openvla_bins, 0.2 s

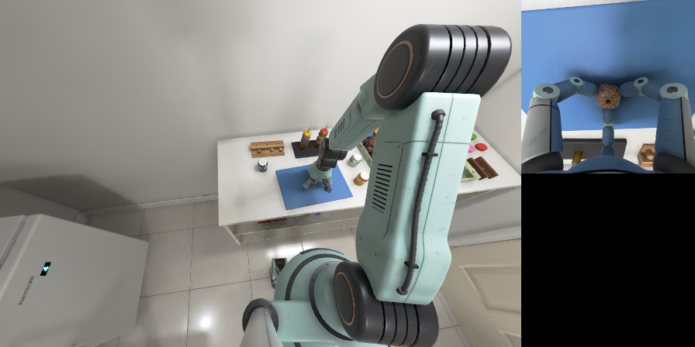R 242 41 801, 0 49 87, -93 -33 18, 35, tips 0 -25 132, 23 13 132, -22 13 132. Base. Camera 731, 0 -49 -87

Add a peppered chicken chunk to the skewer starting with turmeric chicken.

128 128 128 128 128 128 51 128 130 128 127 128 128 130 128 128 128 128 128
